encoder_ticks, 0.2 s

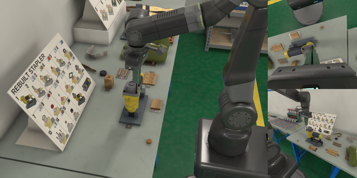R joints -5 11 98 0 71 -165, 423 -35 1026, 0 0 -100, 18 98 0, 3. Torso joints 403. Base. Camera 261 821 1673, 15 -77 -62, -98 -20 1
1993,2174,3164,2048,2852,170,3,403,0,0,2048

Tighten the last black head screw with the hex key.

1993,2176,3168,2048,2846,113,0,403,0,0,2048
